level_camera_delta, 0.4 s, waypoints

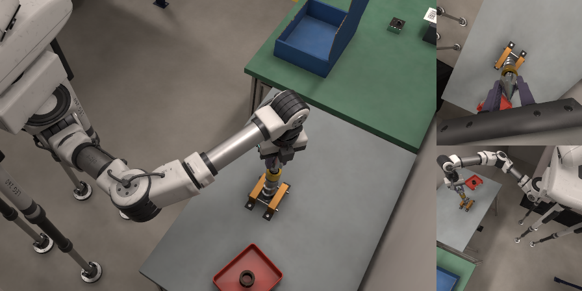R 144 902 510, -1 100 1, 97 1 26, 30. Base. Camera 1932, 0 85 53, 100 0 0

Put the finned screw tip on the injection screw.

R500507500500500500470 B500500500
